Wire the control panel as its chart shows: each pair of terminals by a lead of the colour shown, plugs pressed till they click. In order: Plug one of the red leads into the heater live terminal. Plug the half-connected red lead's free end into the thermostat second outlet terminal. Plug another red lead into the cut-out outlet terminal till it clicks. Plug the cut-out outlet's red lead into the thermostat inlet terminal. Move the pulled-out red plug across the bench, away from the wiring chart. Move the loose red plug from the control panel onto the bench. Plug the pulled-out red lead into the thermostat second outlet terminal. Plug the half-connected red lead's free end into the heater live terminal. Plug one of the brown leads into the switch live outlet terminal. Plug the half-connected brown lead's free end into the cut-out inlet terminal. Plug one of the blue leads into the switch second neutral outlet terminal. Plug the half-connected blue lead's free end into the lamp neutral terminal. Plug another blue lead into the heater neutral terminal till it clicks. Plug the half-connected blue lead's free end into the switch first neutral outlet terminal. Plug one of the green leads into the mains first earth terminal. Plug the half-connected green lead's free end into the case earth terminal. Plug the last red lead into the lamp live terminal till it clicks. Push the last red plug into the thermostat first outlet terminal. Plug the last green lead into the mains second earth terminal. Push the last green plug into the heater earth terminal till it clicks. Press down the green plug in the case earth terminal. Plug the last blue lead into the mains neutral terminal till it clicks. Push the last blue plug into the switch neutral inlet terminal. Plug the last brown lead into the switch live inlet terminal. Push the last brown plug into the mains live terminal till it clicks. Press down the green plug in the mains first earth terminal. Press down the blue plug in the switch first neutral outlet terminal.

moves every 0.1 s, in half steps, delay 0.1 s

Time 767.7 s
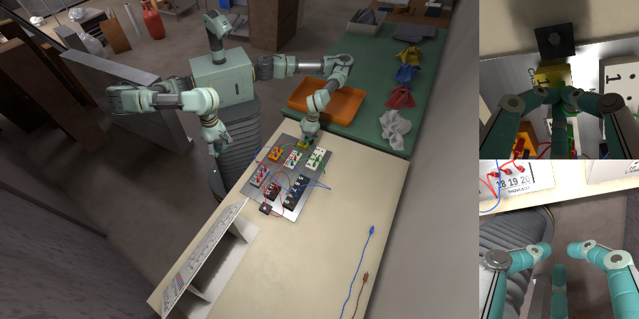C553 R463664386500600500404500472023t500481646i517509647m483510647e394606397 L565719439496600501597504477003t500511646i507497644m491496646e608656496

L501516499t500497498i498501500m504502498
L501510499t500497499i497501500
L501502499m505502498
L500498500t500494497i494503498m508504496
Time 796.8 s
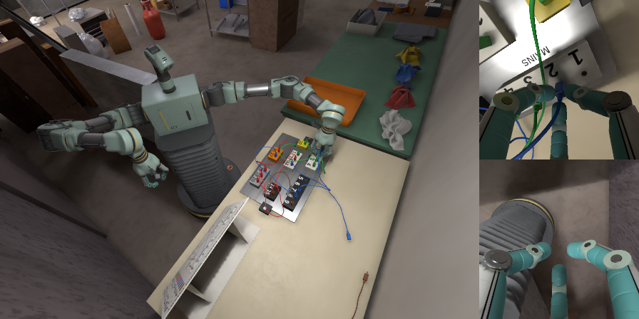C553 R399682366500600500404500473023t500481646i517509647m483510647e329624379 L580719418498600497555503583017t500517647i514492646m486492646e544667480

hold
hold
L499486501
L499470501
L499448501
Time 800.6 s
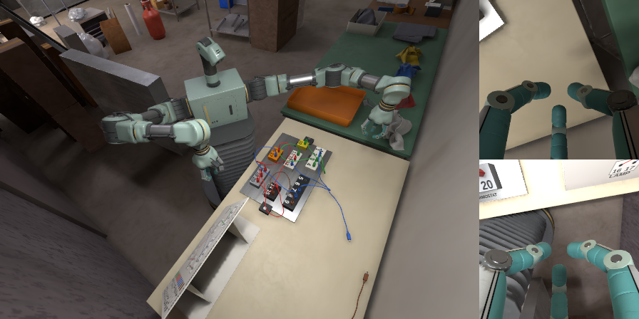C553 R454682371500600500404500472023t500481646i517509647m483510647e383624383 L634699425498600497554503584023t500520646i517490647m483490647e596657483

hold
hold
hold
L489496485501510499500i498501499m501501499
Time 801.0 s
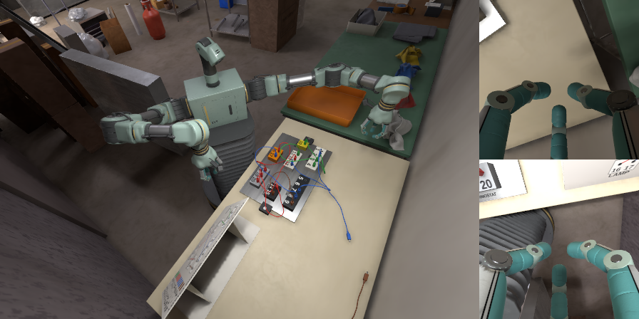C553 R453682371500600500404500472023t500481646i517509647m483510647e383624383 L634698425498600497554503584023t500520646i517490647m483490647e596657483

L482496468504520496500t500496498i494504497m506504497
L473496449507534493500t500498500i499501500m501501500
L469496439510542491500t500496499i495503498m506503498
L468496435510548491500t500492496i489506494m511506494
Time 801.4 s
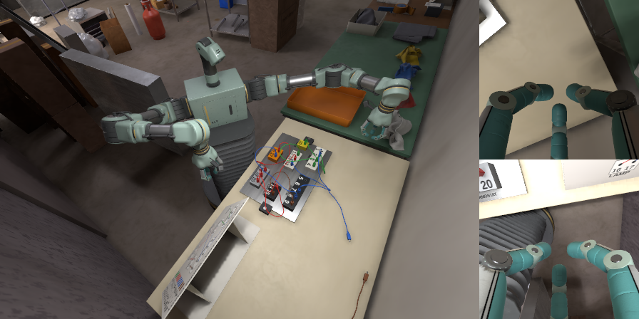C553 R453682371500600500404500472023t500481646i517509647m483510647e383624383 L632698421499600499561501579016t500517645i513492645m486492645e596656480

L466496433509550489500t500499500i499501500m501500500
L466496433509552489500t500504502i505497503m495497503
L466496433508552488500
L466496433508552488500
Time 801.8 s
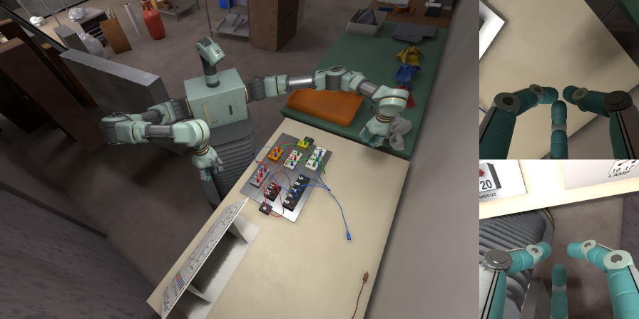C553 R453682371500600500404500472023t500481646i517509647m483510647e383624383 L627698411505600504580493560010t500515645i511494644m489494644e594653471

L466498433506550486500
L465498435505550485500
L466498436505550485500
L466498436502552485500
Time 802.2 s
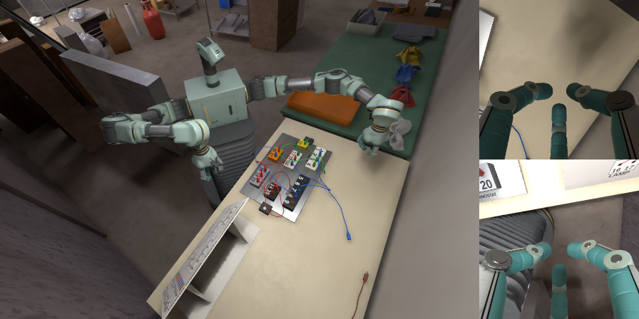C553 R453682371500600500404500472023t500481646i517509647m483510647e383624383 L622698398515599506593484532019t500518646i515491647m485491647e591651461

L466500436502552485500
L466502436501552486500
L465504435501550486500
L466508436498550486500
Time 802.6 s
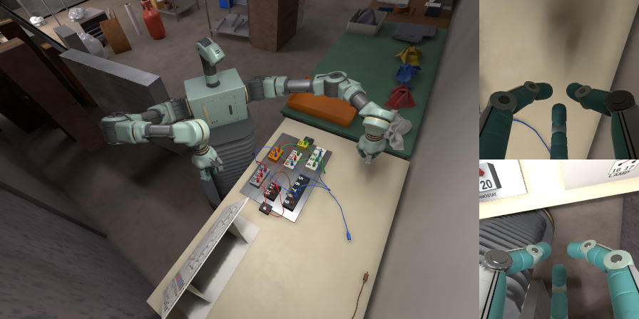C553 R453682371500600500404500472023t500481646i517509647m483510647e383624383 L618699389523597502597477508019t500518646i515491647m485491647e589651457

L466510436498550486500
L468512438497552484500
L468514438495552486500
L468518440495552486500
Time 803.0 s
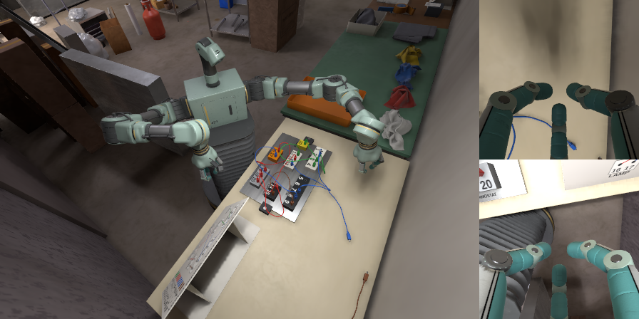C553 R453682371500600500404500472023t500481646i517509647m483510647e383624383 L613701377531595493592468478019t500518646i515491647m485491647e587653451

L468520440494550487500
L469524442494550487500
L469526442491550487500
L470528443491552487500
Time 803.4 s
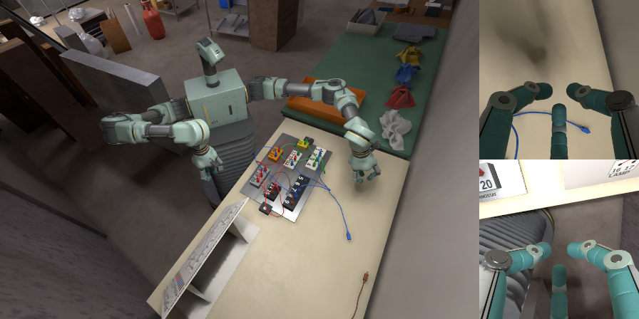C553 R453682371500600500404500472023t500481646i517509647m483510647e383624383 L609705367534592481581461455019t500518646i515491647m485491647e587656449

L470528443489552488500
L472530445489552488500
L472532445488550489500
L473534446488550489500
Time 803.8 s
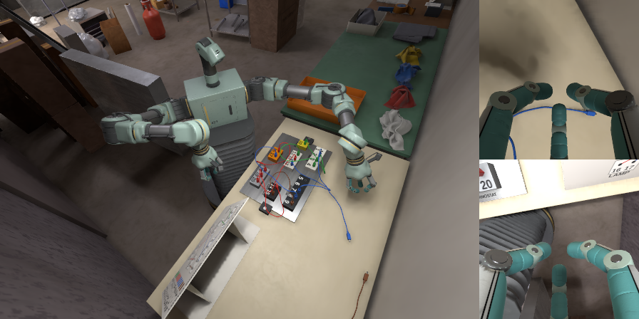C553 R453682371500600500404500472023t500481646i517509647m483510647e384624383 L605709359533589469565454439019t500518646i515491647m485491647e587659448

L474534445486550491500
L474534445488552492500
L474532445486552494500
L476534446486552494500
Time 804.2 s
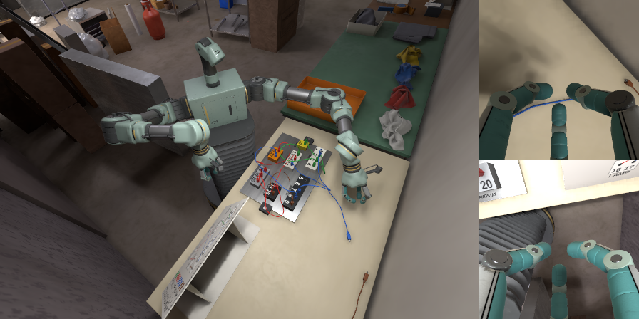C553 R453682371500600500404500472023t500481646i517509647m483510647e384624383 L601715349527585455544447427019t500518646i515491647m485491647e587665447

L476534446485550495500
L476534446483550496500
L474532445483550496500
L474532445485550498500
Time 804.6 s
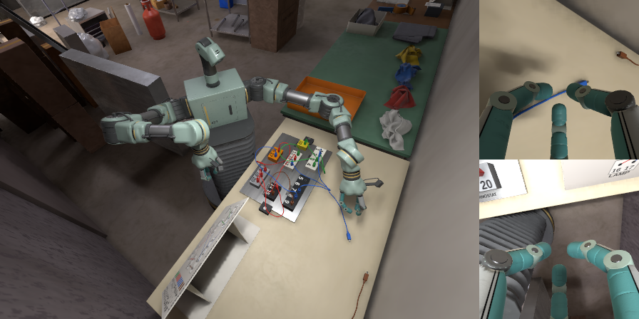C553 R453682371500600500404500472023t500481646i517509647m483510647e383624383 L597721340515581443521441422019t500518646i515491647m485491647e586671445

L476532446485548498500
L478528452487538498500
L482524462490526498500
L487514477494514500500
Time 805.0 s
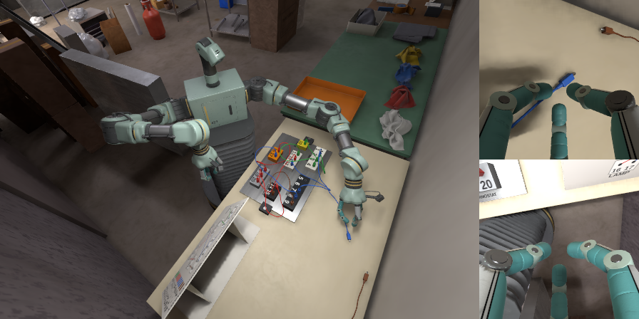C553 R453682371500600500404500472023t500481646i517509647m483510647e383624383 L593727330499576434498434425019t500518646i515491647m485491647e582679438

L491506490
hold
hold
hold
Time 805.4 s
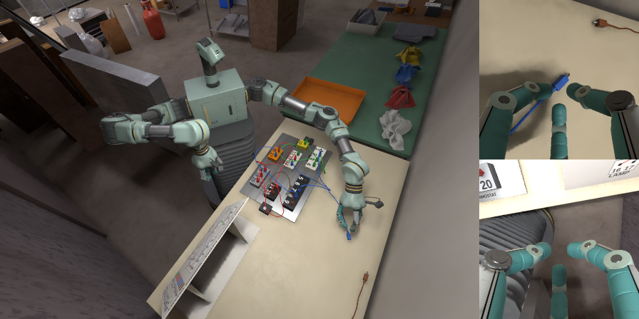C553 R453682371500600500404500472023t500481646i517509647m483510647e383624383 L592728328496574433495433426019t500518646i515491647m485491647e581680437

L495502488
L493510477503502500500
L492522464
L490530463504502499500
L491532473
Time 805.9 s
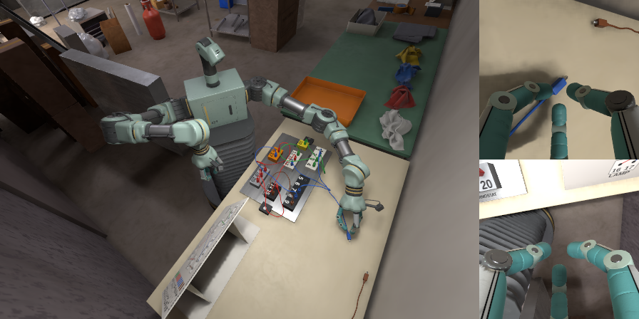C553 R453682371500600500404500472023t500481646i517509647m483510647e383624383 L591730325495575434495434425019t500518646i515491647m485491647e577681433

L494528487
L496518498
hold
hold
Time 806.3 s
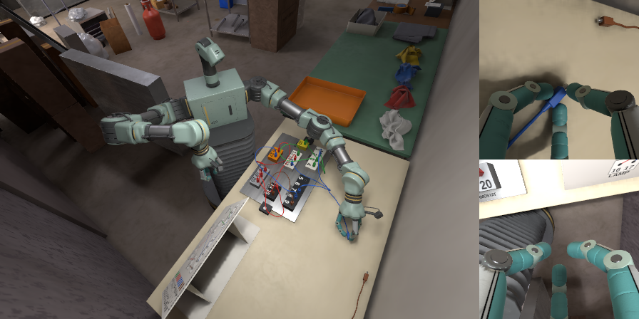C553 R453682371500600500404500472023t500481646i517509647m483510647e383624383 L591734321495576435494435425018t500518646i515493646m485493646e572684427

Li501497501m499497501
Lm499496501
Li502496501
Lt500497500i484507491m515506493
Lm516507491
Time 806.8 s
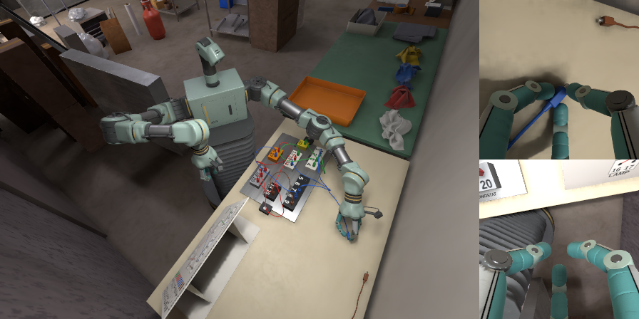C553 R453682371500600500404500472023t500481646i517509647m483510647e384624383 L591735321495576435494434425018t500518646i515494646m485494646e572684427

Lm513505493
Li488502494m512500495
Lt500498500
Lt500497499
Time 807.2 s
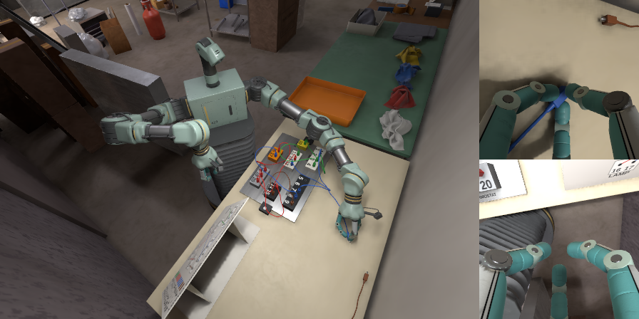C553 R453682371500600500404500472023t500481646i517509647m483510647e383624383 L591736321495576435494435424011t500516647i511497643m488498644e572684427

Lt500496499
hold
hold
hold
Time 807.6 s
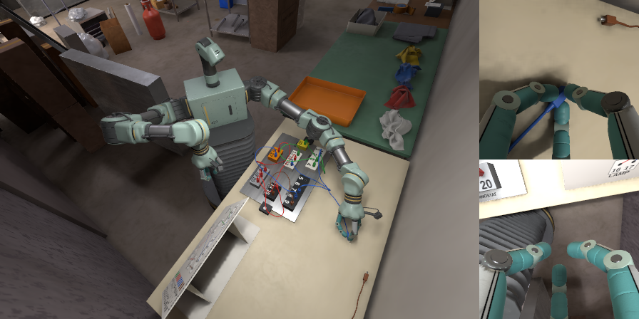C553 R453682371500600500404500472023t500481646i517509647m483510647e383624383 L591735321495576435494435424010t500515647i511497643m488497644e572684427

Lt500501500i484506490m517506490
hold
Lt500501499
Lm516503491
Lt500497498i484503491
